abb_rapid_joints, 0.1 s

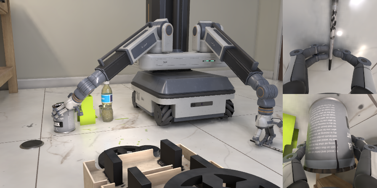R joints 65 61 143 -54 -65 17, 112 -717 87, -62 -42 -67, 56 -83 0, 101, tips 0 -62 146, 12 56 147, -12 56 147. L joints -6 64 215 0 -63 109, 624 106 -1, 2 0 -100, 21 -98 0, 9, tips 0 15 129, 12 -11 130, -12 -10 130. Torso joints 12. Camera 1467 -764 454, -93 32 -20, 33 94 0
T_ROB_R: MoveAbsJ [64.5,61.3,143.1,-54.2,-65.4,17.4], vmax, fine, tool0;
T_ROB_R: g_MoveTo 101.0;
T_ROB_R: Set_thumb [0.0,-61.9,145.5];
T_ROB_R: Set_index [11.5,56.4,146.9];
T_ROB_R: Set_middle [-11.5,56.1,147.0];
T_ROB_L: MoveAbsJ [-6.5,64.1,215.4,-0.3,-62.7,108.6], vmax, fine, tool0;
T_ROB_L: g_MoveTo 8.9;
T_ROB_L: Set_thumb [0.0,15.5,128.8];
T_ROB_L: Set_index [11.5,-10.6,129.9];
T_ROB_L: Set_middle [-11.5,-10.5,129.7];
Set_torso [11.6];

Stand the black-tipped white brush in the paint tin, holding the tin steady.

T_ROB_R: MoveAbsJ [64.4,61.3,143.2,-54.2,-65.5,17.4], vmax, fine, tool0;
T_ROB_R: g_MoveTo 86.1;
T_ROB_R: Set_thumb [0.0,-29.2,145.5];
T_ROB_R: Set_index [11.5,33.8,147.0];
T_ROB_R: Set_middle [-11.5,33.6,147.1];
T_ROB_L: MoveAbsJ [-6.5,64.1,215.1,-0.4,-62.7,108.6], vmax, fine, tool0;
T_ROB_L: g_MoveTo 29.9;
T_ROB_L: Set_thumb [0.0,23.5,129.8];
T_ROB_L: Set_index [11.5,-23.1,129.9];
T_ROB_L: Set_middle [-11.5,-22.5,130.7];
